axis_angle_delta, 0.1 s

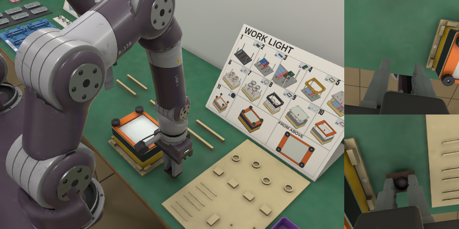R 356 -135 844, 0 1 -100, 2 -100 -1, 20. L 357 179 957, 1 0 -100, -1 -100 0, 34. Base. Camera -6 -555 1543, 48 56 -67, 76 -65 0

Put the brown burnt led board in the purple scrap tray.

right position: 0.1 -0.5 4.5; rotation: -0.41 0.36 -0.84 0.6; gripper: 0.0
left position: -0.1 0.1 0.0; rotation: -0.01 0.03 1.00 2.1
base: 0.0 0.0 0.0
